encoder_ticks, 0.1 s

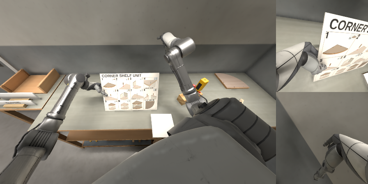R joints 12 39 17 126 16 -67 6, 607 -544 387, 59 -37 -72, 78 4 62, 73, tips 9 -10 133, 17 112 134, 7 47 80, -11 43 71. L joints 50 12 -35 74 69 -82 41, 629 -75 128, -67 -41 -62, -74 45 50, 0, tips 17 -40 133, 26 -54 135, 6 -55 134, -11 -54 131. Torso joints 825. Base. Head -32 50. Camera 121 -43 698, 54 -34 -77, -53 -85 0
2180,2491,2246,3481,2226,1281,2116,73,9,-10,133,17,112,134,7,47,80,-11,43,71,2614,2188,1644,2890,2838,1121,2513,0,17,-40,133,26,-54,135,6,-55,134,-11,-54,131,825,0,0,2048,1685,2621

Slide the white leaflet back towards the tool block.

2181,2491,2246,3481,2225,1281,2116,74,9,-11,133,17,112,134,6,47,80,-11,43,71,2610,2176,1637,2902,2826,1125,2532,0,18,-59,126,22,-42,130,6,-52,132,-11,-50,130,825,0,0,2048,1686,2621
